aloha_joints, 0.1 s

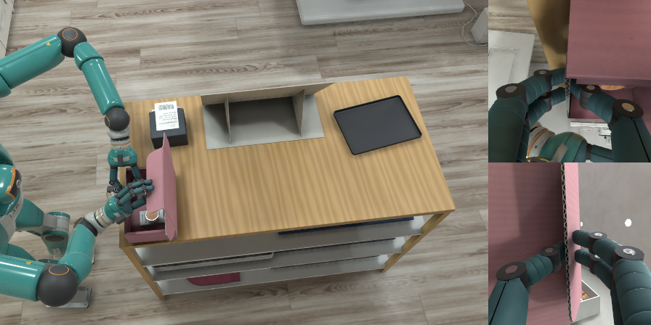R joints 102 40 -119 112 -45 -97 125, 557 -16 1006, 85 37 37, -39 -1 92, 0, tips 0 -6 144, 12 10 148, -12 11 147. L joints 86 64 -76 110 106 -41 -126, 458 39 878, 1 -66 -75, 100 2 -1, 0, tips 0 8 145, 12 -8 147, -12 -8 146. Torso joints 440. Base. Camera 789 -582 2203, 3 47 -88, 100 -5 1
[1.505, 1.118, -1.332, 1.912, 1.852, -0.722, -2.196, 0.00, 0.000, 0.008, 0.145, 0.012, -0.008, 0.147, -0.012, -0.008, 0.146, 1.781, 0.695, -2.068, 1.958, -0.779, -1.687, 2.174, 0.00, 0.000, -0.006, 0.144, 0.012, 0.010, 0.148, -0.012, 0.011, 0.147, 0.440, 0.000, 0.000, 0.000]

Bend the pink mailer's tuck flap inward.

[1.506, 1.119, -1.329, 1.911, 1.855, -0.724, -2.199, 0.02, 0.000, 0.010, 0.145, 0.012, -0.011, 0.147, -0.012, -0.011, 0.146, 1.788, 0.705, -2.062, 1.969, -0.764, -1.681, 2.164, 0.03, 0.000, -0.009, 0.144, 0.012, 0.012, 0.147, -0.012, 0.013, 0.147, 0.439, 0.000, 0.000, 0.000]
